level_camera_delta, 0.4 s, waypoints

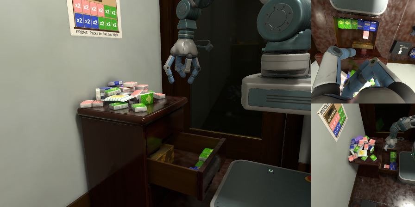R 101 106 879, -11 99 4, -94 -9 -33, 63, tips 0 -41 158, -23 0 97, 0 41 158, 15 0 129. Base. Camera 793, -1 23 97, 100 4 0

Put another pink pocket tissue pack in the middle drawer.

R446451564496525501499t500500500i499500501m500500500r503500497 B500500500
